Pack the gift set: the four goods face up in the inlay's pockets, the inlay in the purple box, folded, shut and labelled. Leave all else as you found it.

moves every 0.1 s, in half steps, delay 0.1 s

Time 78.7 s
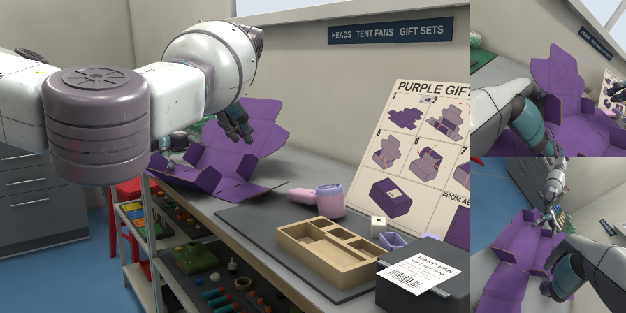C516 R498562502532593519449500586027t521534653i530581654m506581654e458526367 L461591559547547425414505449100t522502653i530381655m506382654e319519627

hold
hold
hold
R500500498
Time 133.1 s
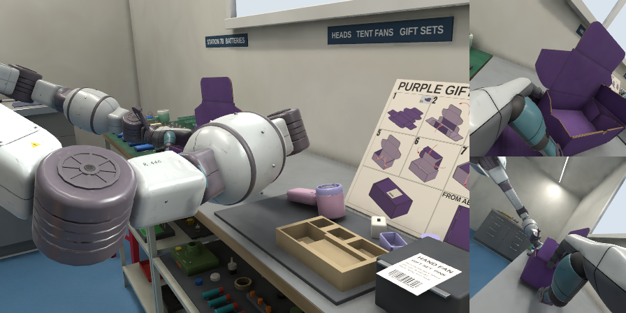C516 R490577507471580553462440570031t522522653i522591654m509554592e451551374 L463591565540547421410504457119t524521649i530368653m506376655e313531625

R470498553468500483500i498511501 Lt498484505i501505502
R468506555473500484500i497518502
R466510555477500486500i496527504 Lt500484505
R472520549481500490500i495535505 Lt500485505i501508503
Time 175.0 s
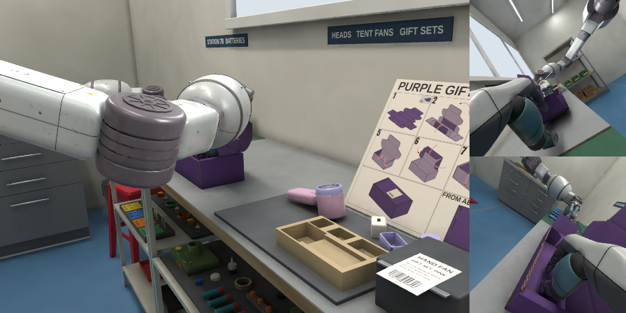C516 R476591535496600509454490588009t521538653i523579655m508555593e464538400 L442581600528578444465563569033t521479653i522406655m509445593e315543621

hold
L500502502
hold
hold
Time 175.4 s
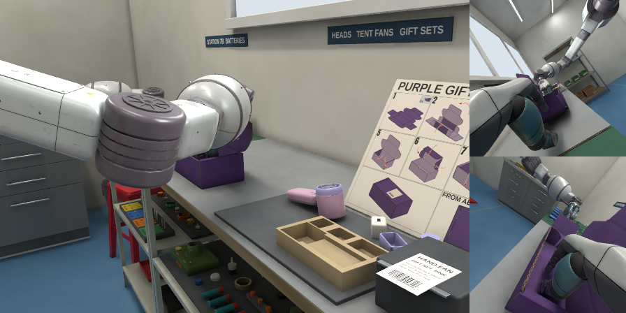C516 R476591535496600509454490588009t521538653i523579655m508555593e464538400 L442581599529578444465563569033t521479653i522406655m509445593e316544620

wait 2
L512504481
L523508462
L530510449
L528508451e514510495
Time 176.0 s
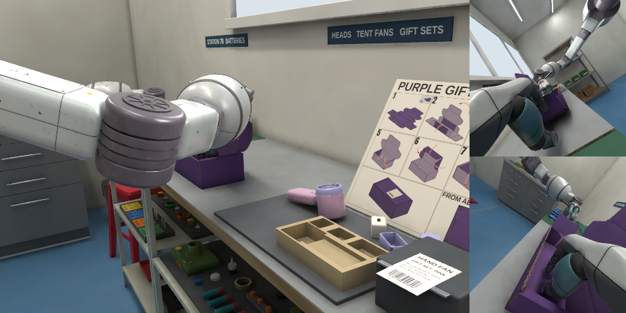C516 R476591535496600509454490588009t521538653i523579655m508555593e464538400 L445582594528578444465563569033t521479653i522406655m509445593e318546619

L526506452496500498500e514510495
L526500452494500497500e513512493
L525490458492500497500
Rt500496501 L523476462494500497500
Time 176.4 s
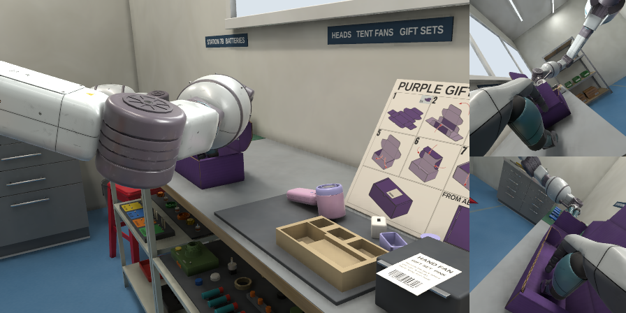C516 R476591535496600509454490588009t521538653i523579655m508555593e464538400 L449582586529576442465565568032t521479653i522406655m509445593e320547618

L521470464
L521464464
L525470460506500503500e512482505
L526480454515500507500e521472508
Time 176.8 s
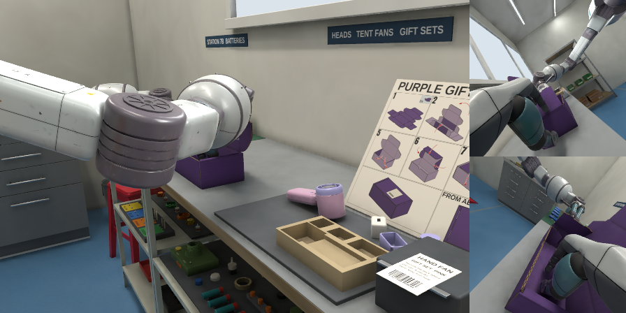C516 R476591535496600509454490588009t521538653i523579655m508555593e464538400 L453576578530574440466567566032t521479653i522407655m509445593e322548618

L530488447523500512500e529464510
L528496450525500514500i499498500e533462509
L519500468519498510500
L509502489
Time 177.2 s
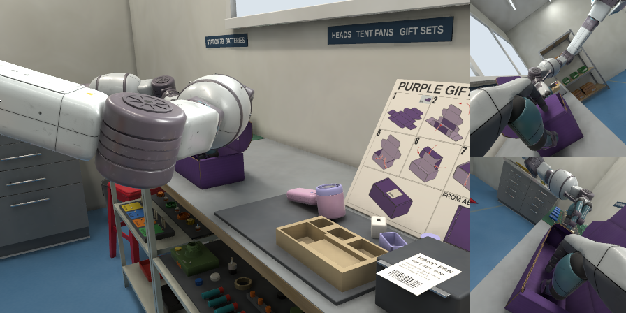C516 R476591535496600509454490588009t521538653i523579655m508555593e464538400 L458574568525584451462555575032t521479653i521406655m509445593e328542619

hold
hold
hold
Li500501500
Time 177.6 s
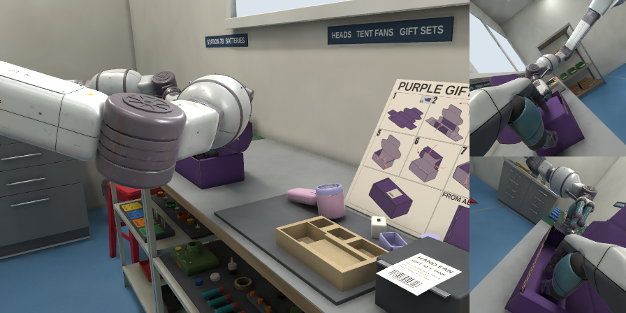C516 R476591535496600509454490588009t521537653i523579655m508555593e464538400 L459574567523586454461551576033t521478653i521405655m509445593e329540620

L502504500
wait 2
Li500501500
hold
Rt500496500 Li500502500
L505506492506500503500
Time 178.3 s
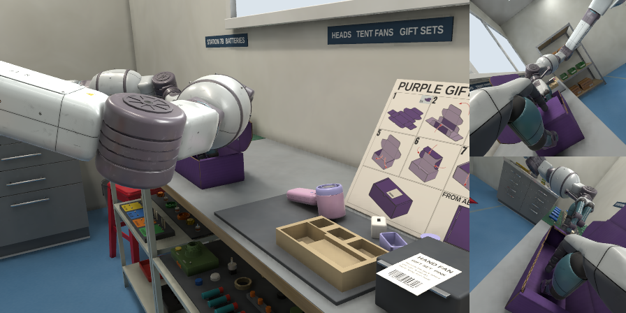C516 R476591535496600509454490588009t521538653i523579655m508555593e464538400 L459574567524586454461552576033t521478653i521405655m509445593e328540620

L514510477519500510500
Rt500497501 L519514468529502516500
L520520470532500517500
L514522479525500512500
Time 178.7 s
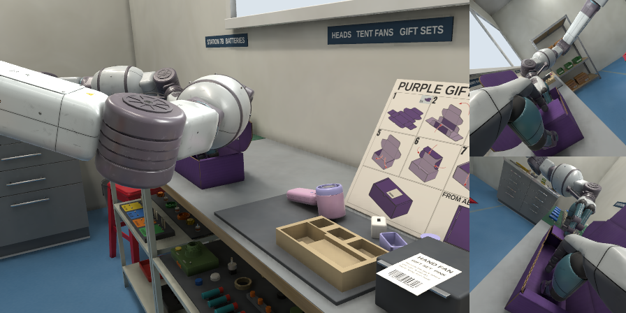C516 R476591535496600509454490588009t521537653i523579655m508555593e464538400 L461576563517593466458538583032t521478653i521406655m509445593e335535620

Rt500497501 L507514491513500507500
L502504500504500502500
hold
hold
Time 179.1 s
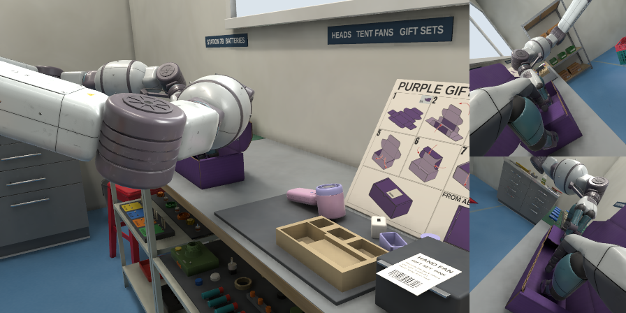C516 R476591535496600509454490588009t521538653i523579655m508555593e464538400 L462578561513596474457529585033t521479653i521406655m509445593e337533620

L502510500506500503500t500495500i500505500
L502516500513500507500t501494499i501506499m500500498e512476503
L502518500517500511500i501507499m500500497e518472502
L502514502519500510500t501494499i501506499m500500497
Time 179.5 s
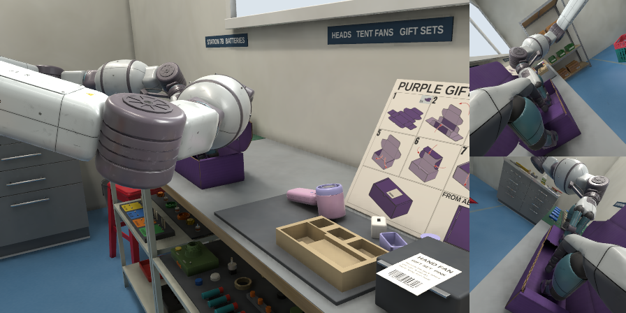C516 R476591535496600509454490588009t521538653i523579655m508555593e464538400 L462580562511597478456525586030t521477653i522408655m509445593e338531620

L502516500519500510500t500496500m500500498
L502514502517500509500t500496500m500500498
Rt500498501 L500514502517500509500i500503500
L500512504515500509500t500496500i500503500
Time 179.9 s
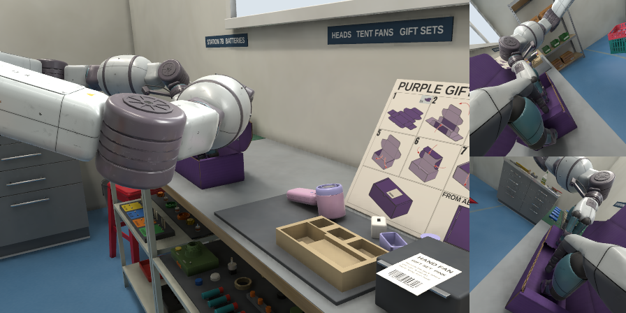C516 R476591535496600509454490588008t521538653i523579655m508555593e464538400 L461582562505599490455511589024t522473653i522413654m509445589e342527620

L500510504515500507500i500503500
L500510504513500507500t500497500i500503500
L500512504513500507500t500497500i501503500
L500510504513500507500t500497500
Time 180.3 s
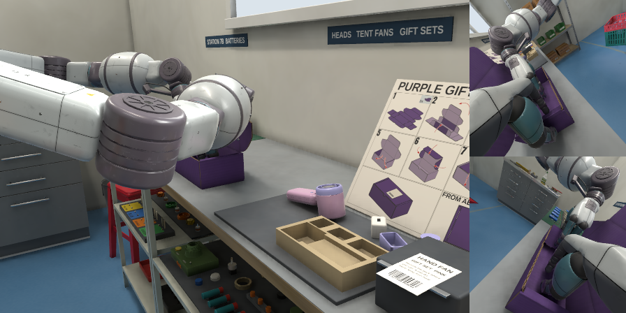C516 R476591535496600509454490588008t521538653i523579655m508555593e464538400 L461584563499600501455499589019t522469653i523416654m509445588e346524619

L500506504t500497500i501503500
Rt500497501 L500504502504500502500t500497500i500504500
Lt500497500
Li500504499
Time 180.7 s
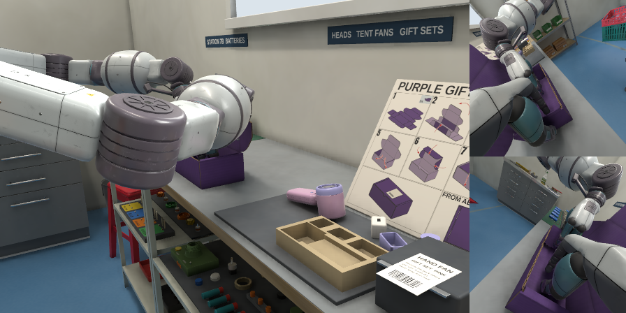C516 R476591535496600509454490588008t521538653i523579655m508555593e464538400 L461585564497600506455493589014t522466653i523418654m509445588e347523619

Lt499497499i500505499
R502502502500500500500
Rt500496501
Lt500497499i501505499
L500500500t501495499i501506499m500500499
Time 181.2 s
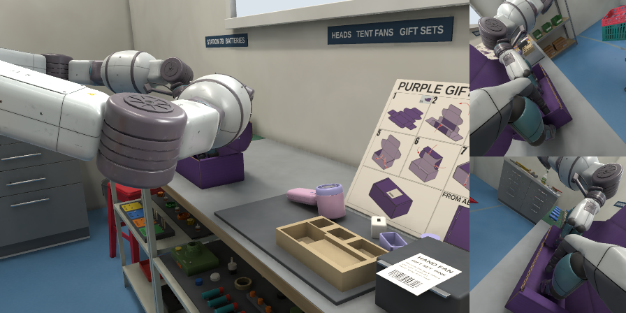C516 R476591535496600508454491588009t522537654i523579655m508555593e464538401 L461585564497600506455493589012t522465652i523419654m509445588e347523619

Lt501494499
R500504498 Li501507499
R498510496t500498500 Lt500492499i501508498m500500499
R496516496502500502500 Lt500491499i501510498
Lt500490498i501511497m500500498
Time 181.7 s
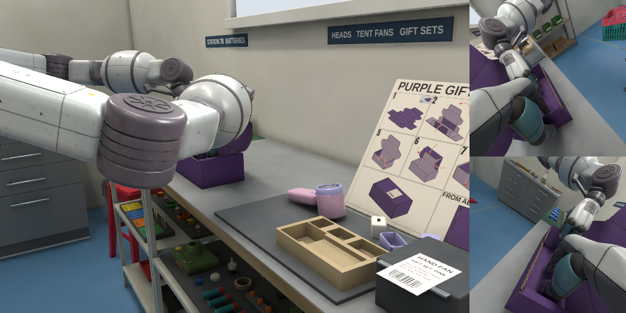C516 R476591535496600509454490588009t521537653i523579655m508555593e464538400 L461585564497600506455493589011t522464652i523420654m509445587e347523619

R498516498 Lt501489497i502512497
Rt502498501 Lt501487497i502512497
Lt501486497i502513497m500500499
Rt503498501 Lt501485496m500500498
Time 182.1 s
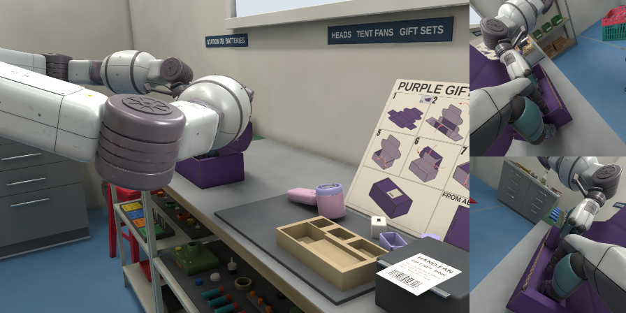C516 R476591535496599509454490588009t520537653i523579655m508555593e464538400 L461585564497600506455493589009t522463653i524422654m509445585e347523619

L502502502t501484496i502514496
L500502506t502482495i503516495
L499502508498500500500t502481495i503517495
Rt503498501 L497502508496500498500i503518494m500500499
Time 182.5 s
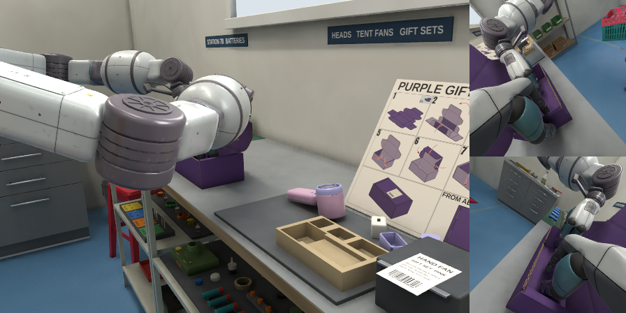C516 R476591535496599509454490588009t520538653i523579655m508555593e464538400 L460585564497600506455493589006t522461653i524423654m509445584e347523619

L497502510492500495500t502482494i503520493
Rt504498501 L495500512483500491500t502481494i503521493
L495500514475500488500t502480494i503522493m500500499
Rt504497501 L493500517471500486500t502480493i504523492
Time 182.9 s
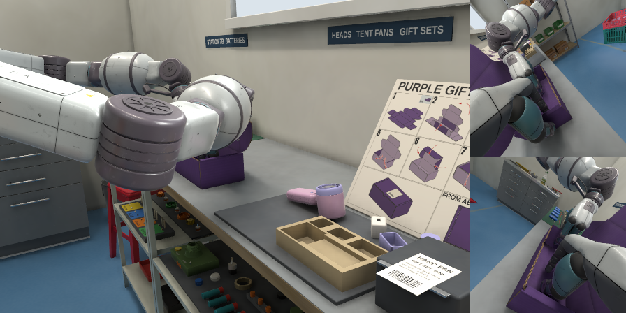C516 R476591534496599509454490588008t521539653i523579655m508555593e464538400 L460585565501600498455502589004t522459652i524423654m509445582e342527620

L495500514477500488500t502479493i504524491
L497500510487500493500t502479492i504526490
Rt504496501 Lt502478493i504527490m500501500
Lt503477492i505527490m500500499
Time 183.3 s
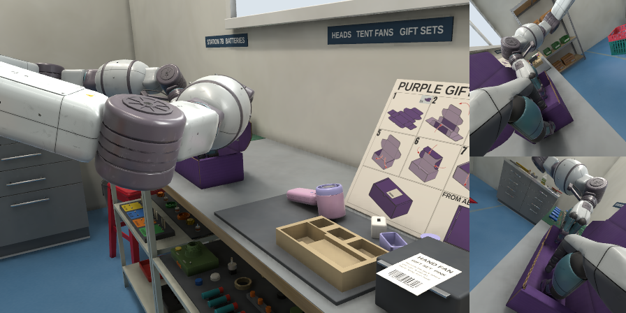C516 R476591535496599509454490588007t521539653i523579655m508555593e464538400 L459585566508599485456517588003t522457652i524424655m509444581e338531620

Rt504495501 Lt503476491i505528489
hold
Lt503476491i505529488m500500499
Rt503495501 Lt503475490i506530487
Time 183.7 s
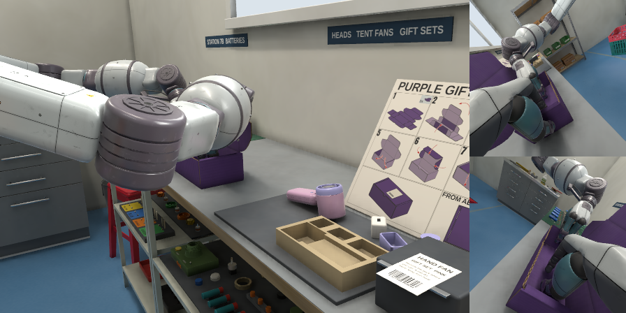C516 R476591535496599509454490588008t521539653i523579655m508555593e464538400 L459585566508599485455517588002t523456652i524424655m509444580e338531620

hold
hold
Rt503495501
L502504504496500498500
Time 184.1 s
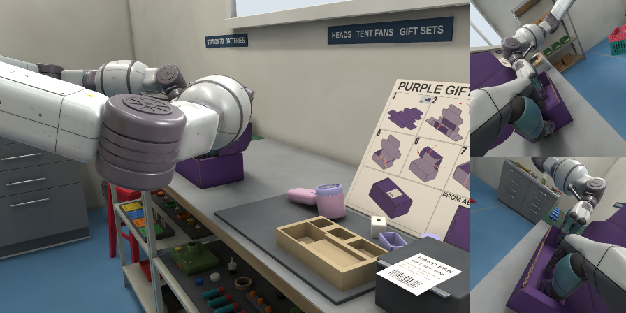C516 R476591535496599509454490588008t521539653i523579655m508555593e464538400 L459585566508599485455517588001t523456652i524425655m509444579e338531620

Rt503494502 L504512502492498495500
L504520502492498495500
L504528502496500498500e500508498
L504534500500500502500e506506498
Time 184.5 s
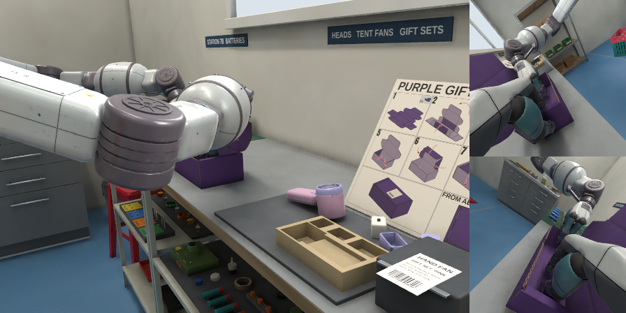C516 R476591535496599510454490588009t521537653i523579655m508555593e464539400 L460585566510598482455521587002t523457652i524425654m509443579e337532620

Rt505496501 L506542500502500504500t502474490m500501500e506510496
L504544500e503516494
L504544500
hold
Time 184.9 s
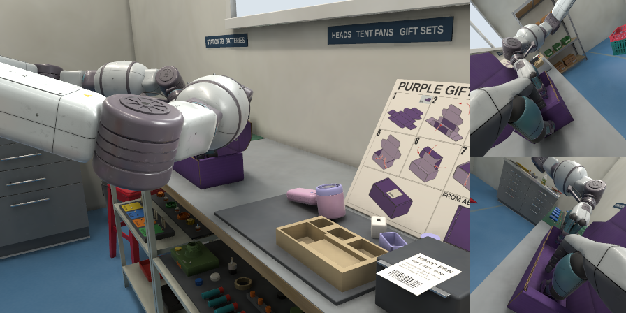C516 R475591535496599510454490588009t521537653i523579655m508555593e464539400 L460585566510598485456518588002t523457652i524427654m509442578e337531620

hold
Rt503497501 Lt501476491i504524490
Lt501482494i503518493m500502501
Rt502498501 Lt500486496i502514495
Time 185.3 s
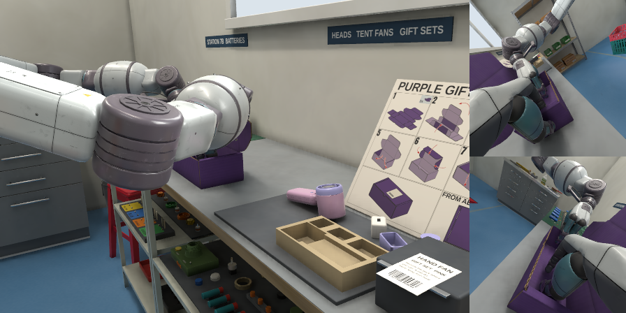C516 R475591534496599509454490588010t523536654i523579655m508555593e464539400 L460585566510598485456518588002t523457652i524428654m509442577e338531620

Lt500488497i502511496
Rt500498500 Lt500490497i502509497
Lt500490498i501507498
Rt499498500 Lt500491498i501506498
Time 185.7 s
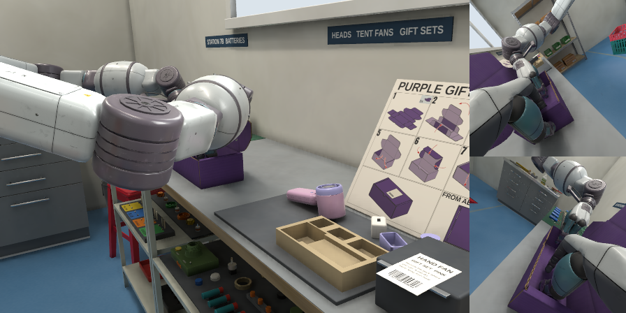C516 R475591534496599509454490588009t524537653i523579655m508555593e464539400 L460585565510598485456518588004t523460652i525429653m509443576e338531620

hold
Lt500491498i501504499
Rt498499500 L502536504t501484495i502511496m500502504
L502530504494500502500t502474491i504521492
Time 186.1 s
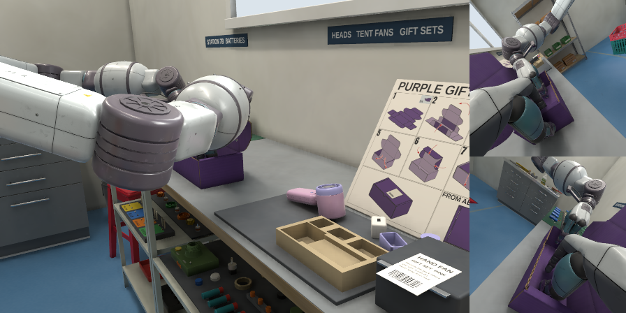C516 R475591534496599509454490588009t523537653i523579655m508555593e464539400 L460586565510598485456518588004t523461653i525429653m509443576e338532620

L502524504t502470489i504524489
Rt497500501 L502518504m500501503
L502514504494500502500t502470489i502522490
L502510504492500503500
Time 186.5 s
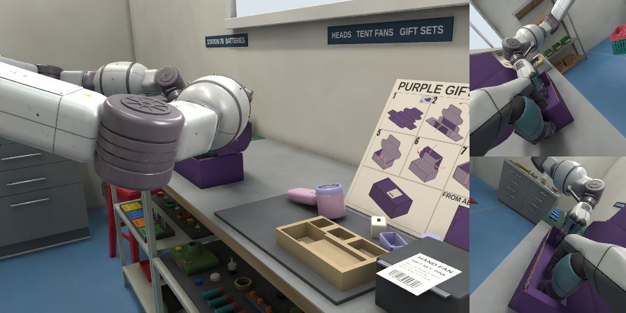C516 R475591534496599509455490589009t523537653i523579655m508555593e464539400 L460585566510598484456519588002t523459653i528432653m509443577e337532620

Rt496500500 L502508504
Rt495500500 L502506504494500500500m500502501
L502504504
L502502504
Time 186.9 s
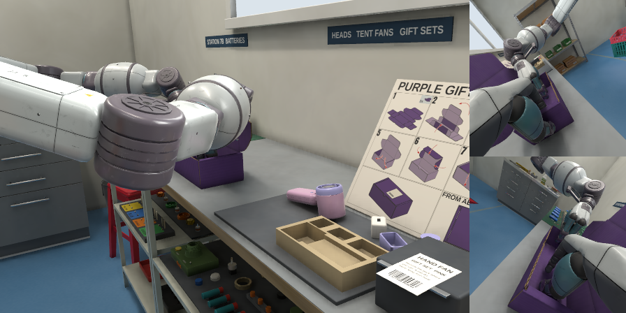C516 R476591534496600509455490589009t524538654i523579655m508555593e464538400 L460585566510598482456521587002t522459653i525432653m509443578e337532620

Rt494500499
L502502504
Rt493500499 L502502504496500498500
hold
hold
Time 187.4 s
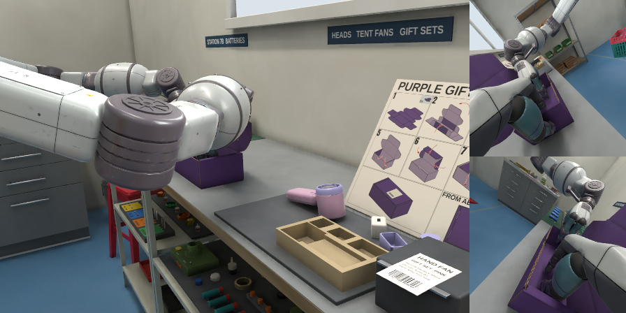C516 R476591534496600509455490589008t521539653i523579655m508555593e464538400 L460585566510598481456521587002t522459653i525432653m509443578e337533620

L502510504
L502516504498498500500
Rt499498501 L502522502500498502500
Rt500498501 L502528502
